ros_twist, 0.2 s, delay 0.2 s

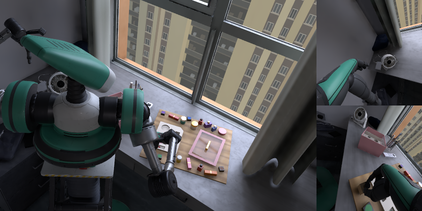R 211 -331 857, -8 18 -98, 92 40 0, 7, tips 15 30 124, 16 60 125, 7 44 69, -10 40 61, -21 39 55. L 420 301 1268, 0 0 -100, -98 -17 0, 96, tips 15 12 123, 21 -106 124, 4 -106 125, -13 -107 122, -28 -104 102. Base. Camera -741 -182 2046, 73 -11 -67, -4 -99 13

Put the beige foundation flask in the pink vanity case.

right_twist: {linear: {x: -0.001, y: 0.000, z: 0.042}, angular: {x: 0.00, y: 0.00, z: 0.00}}
right_gripper: {position: 0.000}
right_thumb: {thumb_x: 0.000, thumb_y: 0.000, thumb_z: 0.000}
right_index: {index_x: 0.000, index_y: 0.000, index_z: 0.000}
right_middle: {middle_x: 0.000, middle_y: 0.000, middle_z: -0.009}
right_ring: {ring_x: 0.000, ring_y: 0.005, ring_z: -0.003}
right_little: {little_x: 0.000, little_y: 0.000, little_z: 0.000}
left_twist: {linear: {x: 0.000, y: 0.000, z: 0.000}, angular: {x: 0.00, y: 0.00, z: 0.00}}
left_gripper: {position: 0.096}
left_thumb: {thumb_x: 0.000, thumb_y: 0.000, thumb_z: 0.000}
left_index: {index_x: 0.000, index_y: 0.000, index_z: 0.000}
left_middle: {middle_x: 0.000, middle_y: 0.000, middle_z: 0.000}
left_ring: {ring_x: 0.000, ring_y: 0.000, ring_z: 0.000}
left_little: {little_x: 0.000, little_y: 0.000, little_z: 0.000}
cmd_vel: {linear: {x: 0.000, y: 0.000}, angular: {z: 0.00}}
